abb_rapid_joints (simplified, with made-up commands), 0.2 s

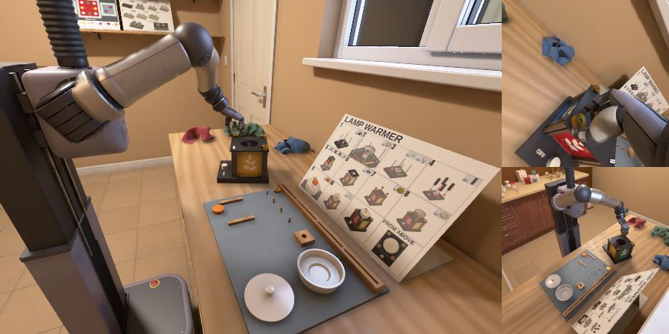R joints 120 -3 59 93 -96 -71 114, 491 111 151, 0 0 -100, 94 -33 0, 14, tips 10 21 104, 14 57 105, 6 38 52, -9 36 47. Torso joints 820. Base. Camera 232 -715 458, 33 82 -47, 93 -36 2
MoveAbsJ [119.9,-2.7,58.9,93.2,-96.2,-70.8,114.4], v10, fine, tool0;
g_MoveTo 13.6;
Set_thumb [9.8,21.3,104.4];
Set_index [14.0,56.7,105.5];
Set_middle [5.7,38.3,52.4];
Set_ring [-8.6,36.4,47.1];
Set_torso [820.4];
Set_base [0.0,0.0,0.0];

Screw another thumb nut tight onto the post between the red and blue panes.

MoveAbsJ [123.1,1.3,60.3,95.6,-95.3,-69.6,108.6], v100, fine, tool0;
g_MoveTo 23.7;
Set_thumb [11.8,12.3,104.4];
Set_index [13.0,65.7,105.5];
Set_middle [5.7,37.3,56.4];
Set_ring [-8.6,35.4,51.1];
